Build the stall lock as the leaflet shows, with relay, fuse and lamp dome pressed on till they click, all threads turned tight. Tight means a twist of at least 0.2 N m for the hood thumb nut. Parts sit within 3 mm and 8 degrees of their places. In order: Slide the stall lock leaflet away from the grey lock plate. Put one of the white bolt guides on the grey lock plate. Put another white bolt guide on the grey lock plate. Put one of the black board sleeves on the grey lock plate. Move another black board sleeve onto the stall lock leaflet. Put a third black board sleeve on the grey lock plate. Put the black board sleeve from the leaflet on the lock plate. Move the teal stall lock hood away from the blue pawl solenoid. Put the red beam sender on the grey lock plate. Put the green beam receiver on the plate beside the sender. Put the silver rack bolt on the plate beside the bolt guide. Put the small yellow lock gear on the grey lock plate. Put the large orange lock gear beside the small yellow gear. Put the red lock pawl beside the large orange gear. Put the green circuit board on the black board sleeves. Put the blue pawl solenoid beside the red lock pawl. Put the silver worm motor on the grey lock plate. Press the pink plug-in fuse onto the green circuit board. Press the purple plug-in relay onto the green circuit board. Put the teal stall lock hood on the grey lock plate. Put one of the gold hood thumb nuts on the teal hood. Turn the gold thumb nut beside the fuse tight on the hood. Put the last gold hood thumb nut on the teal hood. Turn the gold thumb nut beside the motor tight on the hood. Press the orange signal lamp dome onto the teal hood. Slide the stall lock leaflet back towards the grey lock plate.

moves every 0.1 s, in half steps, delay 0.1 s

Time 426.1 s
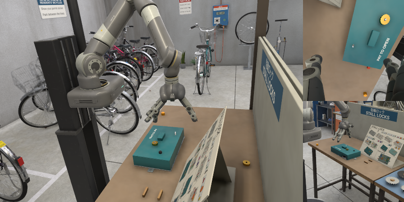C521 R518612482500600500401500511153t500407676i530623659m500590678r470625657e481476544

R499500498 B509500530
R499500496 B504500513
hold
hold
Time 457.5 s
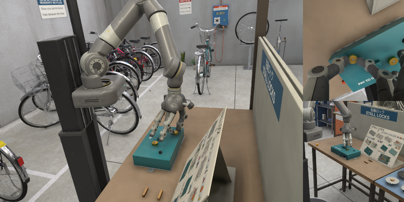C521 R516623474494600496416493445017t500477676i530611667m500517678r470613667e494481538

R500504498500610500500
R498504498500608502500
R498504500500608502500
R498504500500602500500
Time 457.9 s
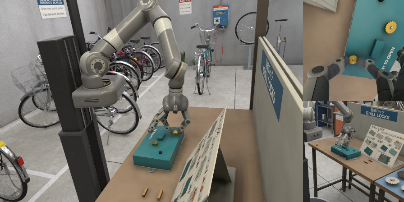C521 R516623474493600501404493526016t500478676i530611667m500518678r470611667e499491547

R498504500500562500500
R498504498502522500500
hold
R498504500500498502500
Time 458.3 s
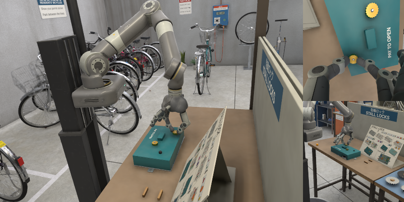C521 R516623474495600504421494561016t500479675i530611667m500518678r470611667e502497551

hold
hold
Rt500503499m500496499
R498502500502490500500t500501500m500498500
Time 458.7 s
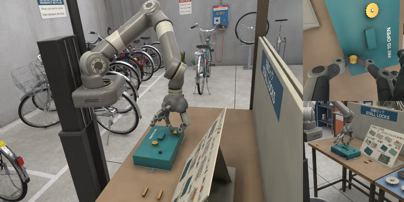C521 R516623474494600504421493561016t500479675i530611667m500518678r470611667e502498551

R498500500500452500500t500499500m500501500
R496498501500410502500t500497500m500502500
R496500501500392502500t500496500m500504500
R500500500500390500500t500496500
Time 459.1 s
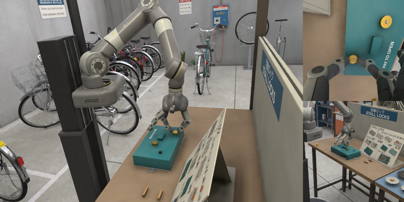C521 R516622474493600501402493519018t500477675i530611667m500519678r470611667e500493548

R500500500500390500500
R498500500500390500500t500499500i500503498m500502500r500503498
R498500500500390500500i500508494m500502500r500508494
R500500500500390500500t500499500i500509493r500510493
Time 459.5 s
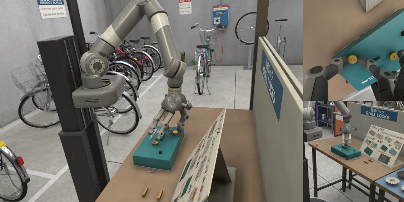C521 R516623474495600496421493439025t500475675i530612666m500522678r470613666e494482540

R500500500500392500500i500508494r500509493
R500500500500392500500i500505496m500501500r500506495
R500500500500392500500i500504498
R498500500500390502500i500503498r500502498
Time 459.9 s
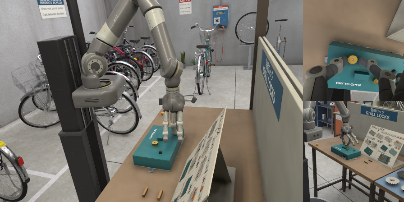C521 R516623474499600493483493402027t500474676i530621660m500524678r470622659e488473528

R498500500500390502500i500503498
R500500500502392500500
R500500500502392500500
R498500498500392500500
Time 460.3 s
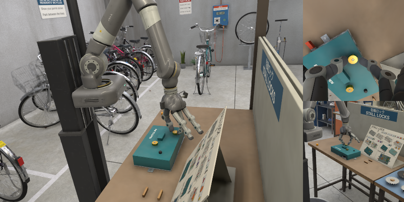C521 R516623474505600495570493429027t500474676i530625657m500524678r470624657e481467513

R500500500500392500500
R500500500502390500500e478496445
R500500498502390500500
R500500498500392500500
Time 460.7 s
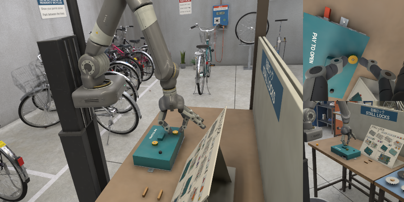C521 R516623474507600500600493505027t500474676i530625657m500524678r470624657e476465500

R500500500500392500500
R500502500502390502500
R500502498502390502500
R500500498500392500500
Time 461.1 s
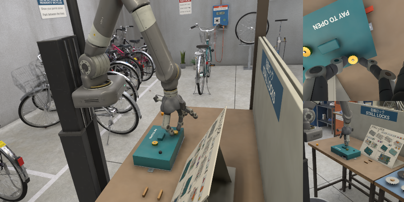C521 R516623474504600505562493578027t500474676i530625657m500524678r470624657e473466490

R500500500500392500500
R500500502500400500500
R500502500500438500500
hold
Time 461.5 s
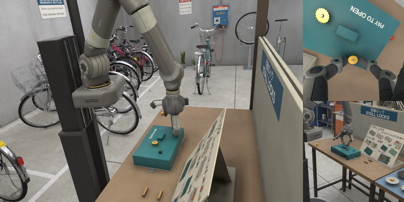C521 R516623474499600507490493599027t500474676i530625657m500524678r470624657e470467482

hold
hold
Rt500503500m500496500
Rt500504500m500495500
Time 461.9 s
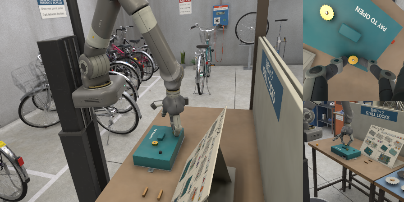C521 R516623474499600506487493599027t500474676i530625657m500524678r470624657e470468481

Rm500495500
Rt500504500m500495500
Rt500501500m500497499
Rt500504498i500498502m500492497r500497503
R500500500500506500500i500495504r500496504
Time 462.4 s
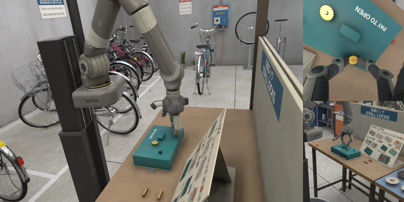C521 R516623474499600506487493599020t500476676i530625657m500520678r470624657e470468481

R500500500500546500500t500505498i500494505m500492497r500494505
R500500500500588500500t500505499m500493498r500492506
R500500500500608500500i500494504r500493505e512492534
R500502500500610500500i500494504r500494505
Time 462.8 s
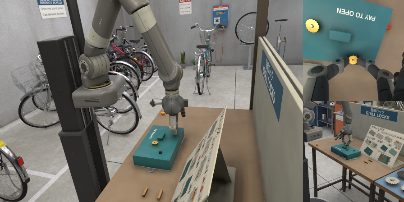C521 R516623474502600506532493595018t500477675i530619662m500518678r470617663e471467484

R500502500500610500500i500494504
R500502500500610500500
R500502500500608500500
R500502500498608500500
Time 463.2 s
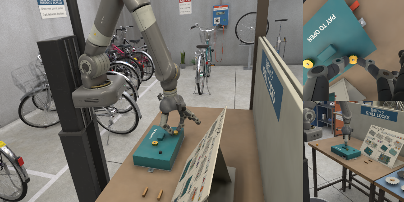C521 R516623474506600503592493539017t500478675i530613666m500518678r470613667e474466492

R500502500498610500500i500499501r500501499
R500502500500610500500e526506562
R500502500500608500500
R500502500498608500500r500499501
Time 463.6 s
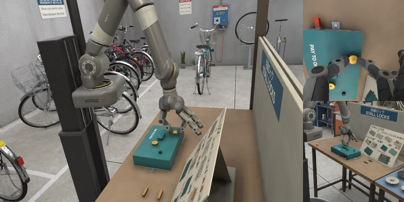C521 R516623474506600498590493457017t500478676i530612667m500518677r470613666e478466504

R500502500498610500500
R500502500500610500500
R500504500500610500500r500501499
R500504500498610502500
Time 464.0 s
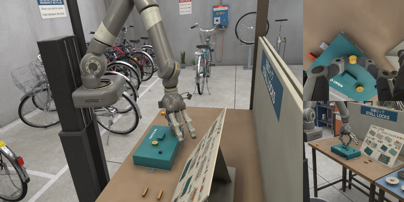C521 R516623474502600494527493404017t500477676i530612667m500517677r470612667e484469518

R500502500498608502500
R500502500500608500500m500495499r500499500
R500504498500610500500
R500504498500610502500
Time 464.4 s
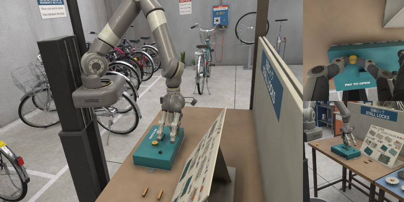C521 R516623474497600494446493416016t500478676i530612667m500517677r470612667e490476533

R500504500500610502500
R500504498500608500500
R498504498500608500500
R498504500500610502500
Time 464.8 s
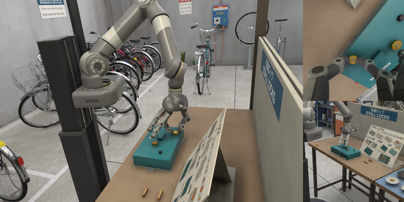C521 R516623474494600499402494484016t500478676i530612667m500517678r470612667e497486543

R498504500500610502500
R498504500500602500500
R498504500500562500500
R498504500500520502500
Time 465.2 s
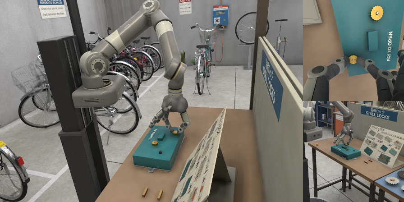C521 R516623474495600503418494557016t500478675i530612667m500517678r470612667e502497550

hold
R498504500502500500500
hold
hold
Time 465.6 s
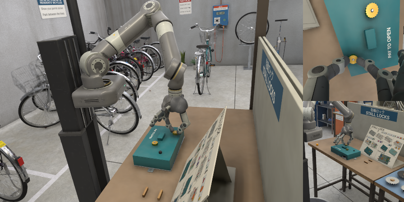C521 R516623474495600504421493561016t500478675i530612667m500517678r470612667e502498551

Rm500496499
R498502500500490502500t500501500m500499500
R498500500500452502500t500499500m500501500
R498498500500410500500t500497500m500502500
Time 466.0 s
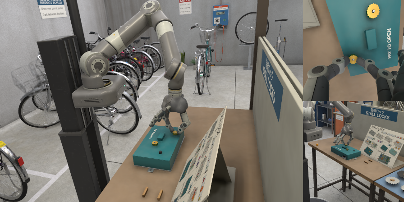C521 R516623474494600504417493555016t500478676i530612667m500518678r470612667e502498551

R498498500500392500500t500496500m500504500
R498500500500390500500t500496500m500504500
R500500502500392500500t500498500i500505497m500504500r500505497
R500500500500392500500i500509494m500503500r500509494
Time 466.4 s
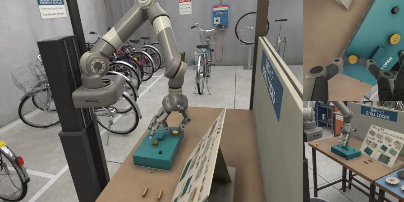C521 R516623474493600498403493478024t500475676i530612667m500521678r470612667e498488545

R500500500500390500500i500509493r500510493
R500500500500392500500i500506494r500507494
R498500500500392500500i500505496
R498500500500392500500r500503497
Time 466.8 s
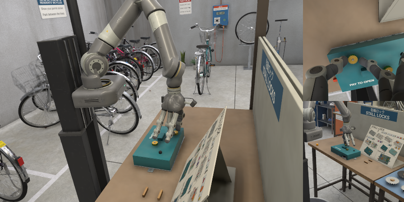C521 R516623474497600494452493413026t500474676i530619662m500524678r470622660e491478535

R500500500500392500500i500503497r500503497
R498500500500392500500i500505496
R498500500500392500500
R500500498500392500500r500503497
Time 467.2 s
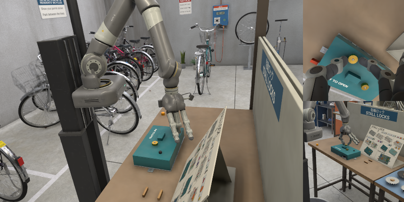C521 R516623474502600493533493406026t500474676i530621661m500524678r470620661e485470521

R500500498500392500500
R500500500500392502500r500503497
R500500500502392502500r500503497
R500500500502392500500r500503497
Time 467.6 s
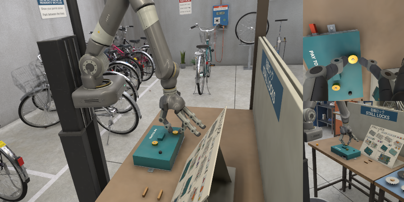C521 R516623474506600497592493462026t500474676i530623658m500524678r470618662e479466507

R500500498502392500500r500503497e481498449
R498500498500392500500r500503497
R500502500500392500500
R500502500502392500500r500505496
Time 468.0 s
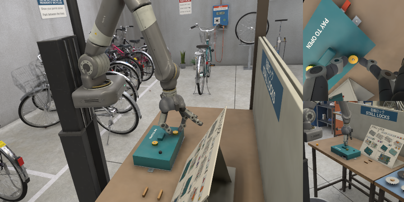C521 R516623474506600502590493543026t500474676i530623658m500524678r470616665e475465496

R500500498502392500500r500506495
R502500500500392500500
R500500502500392500500r500505496
R500502500500400500500r500505496
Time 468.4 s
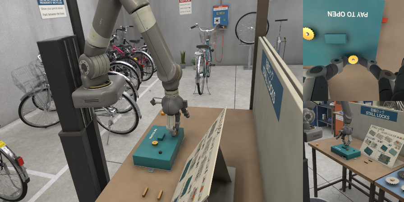C521 R516623474502600506529493596026t500474676i530623658m500524678r470618662e472467486

R500500498500438500500r500505496
R500500500r500503497
hold
Rr500502498
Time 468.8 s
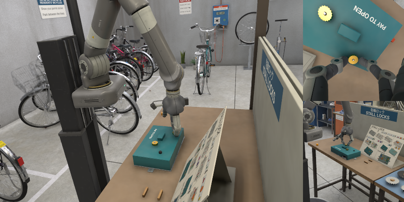C521 R516623474499600507491493599026t500474676i530623658m500524678r470623658e470468481

Rt500504500i500501499m500496500
Rm500495500
Rt500504500m500495500
Rt500499500i500502498m500495500
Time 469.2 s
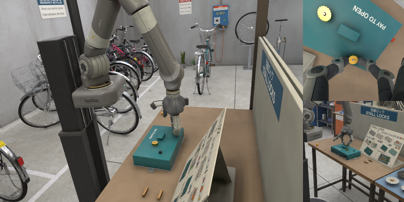C521 R516623474500600507491493599021t500476676i530623659m500520678r470625657e471468482

Rt500502500i500502498m500497499
Rt500505498i500499500m500492497r500496504
R500500500500508500500i500498502m500493497r500493506
R500502500500546500500t500506498i500498502r500493506
R500502500500586500500i500499501e511494530
R500502500500606500500m500494498r500496503
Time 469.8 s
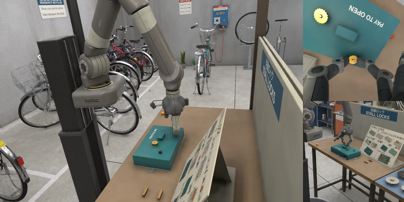C521 R516623474500600507506493600018t500477675i530619662m500518678r470619662e471467483

R500502500500610500500
R500502500500610500500i500499501r500497502
R500502500500610500500r500497502
R500502500500608500500
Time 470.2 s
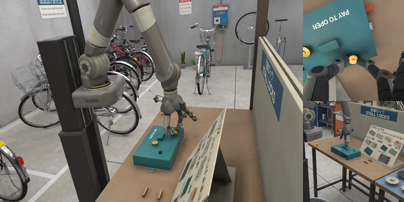C521 R516624474505600505577493563018t500477675i530618663m500518677r470615665e473466491

R500502500500608500500r500497502
R500502500498610500500
R500502500498610500500
R500502502500608500500
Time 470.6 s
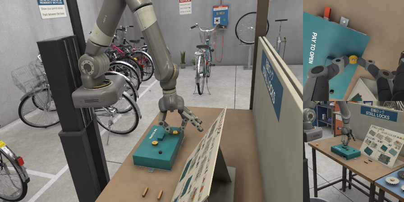C521 R516624474507600499598493484018t500478675i530618663m500518677r470612667e477466501

R500502500500608500500
R500502500500610500500e535518574
R502502500498610500500
R502502500498608502500
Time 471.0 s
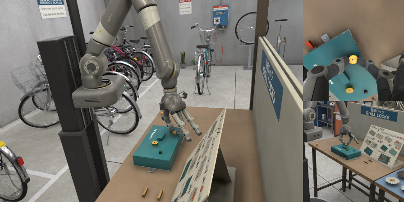C521 R516623474504600495554493416017t500478675i530618663m500518677r470612667e482468515

R500502500500608502500
R500502498500608500500
R500502498498610500500
R500502500498610500500
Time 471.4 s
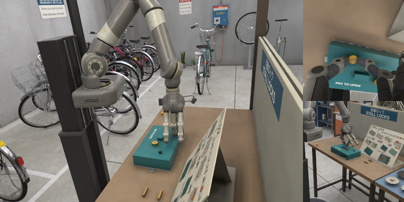C521 R516623474498600494474494404017t500478675i530617663m500517677r470612667e489475530

R502504498500608500500
R500504498500608500500
R500502498500610502500
R500504498500608502500
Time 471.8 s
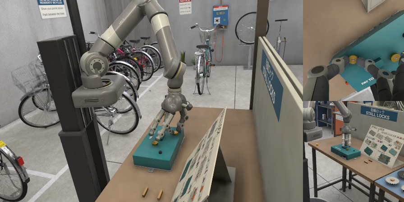C521 R516623474494600497411493455016t500478675i530617663m500517677r470612667e496484542

R500504498500608500500
R498504498500610500500
R498504498500602500500
R498504498500562500500
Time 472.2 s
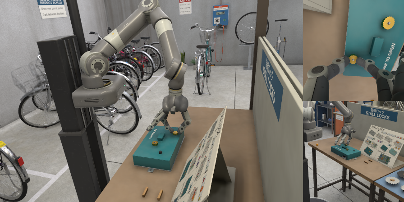C521 R516623474494600502407493536015t500478675i530617663m500517677r470612667e501495549

R498504500500522502500
hold
hold
R498502500t500503499m500497499
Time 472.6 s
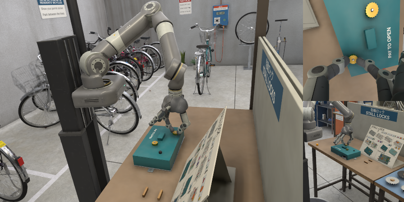C521 R516623474494600504421493561015t500478675i530617663m500517677r470612667e503499551

R498500498500490500500t500501500m500499500
R498498500500452500500t500499500m500501500
R498498500500412500500t500498500m500502500
R498498500500394500500t500496500m500504500
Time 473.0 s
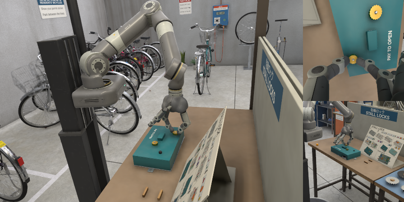C521 R516623474494600503412493548016t500478675i530617663m500517677r470612667e502497550

R500500500500392500500t500497500m500503500
R500500500500392502500i500501499m500503500r500502499
R500500500500392502500i500504497m500503500r500507495
R500500500500392500500i500505495m500503501r500509493
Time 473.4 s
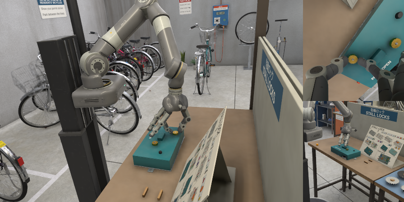C521 R516623474493600498405493468022t500475675i530617663m500520677r470612667e497486544

R498500500500392500500t500499500r500509493
R498500500500392500500i500505496r500507494
R500500500502394500500
R500500500502394500500m500501500
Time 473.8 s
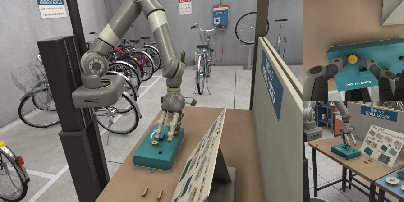C521 R516623474497600493460492408026t500474675i530622659m500523678r470623658e490476533

R500500500500392500500r500504497
R500500500500392500500
R500500500500392500500r500503497
R498500498500392500500
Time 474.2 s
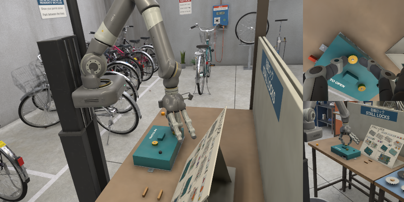C521 R516623474503600493541493409027t500474675i530624657m500524678r470624658e484469518

R498500498502394500500
R500500500502394500500
R500500500500392500500i500500499
R500500500500392500500e482498453
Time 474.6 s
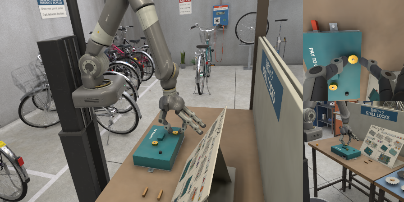C521 R516623474507600497595493469027t500474675i530624657m500524678r470625657e478466504

R500500500502394502500i500501499
R500500500502392502500
R500500498500392500500
R500500498500392500500
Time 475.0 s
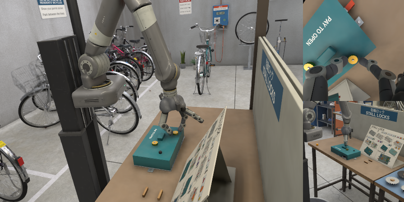C521 R516623474506600503587494550027t500474675i530625656m500524678r470625657e474466493

R500502500500394500500
R500502500502394500500
R500500500502400500500
R502500500500438500500
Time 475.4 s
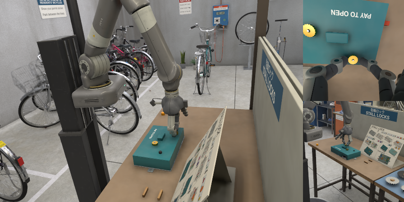C521 R516624474501600507522493597027t500474675i530625656m500524678r470625657e471467484

hold
hold
hold
R498500498t500503500m500496500
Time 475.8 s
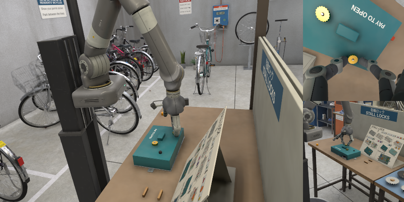C521 R516624474500600507494493600027t500474675i530625657m500524678r470625657e471468482

Rt500504500m500495500
hold
Rt500504500m500495500
Rt500501500m500498499
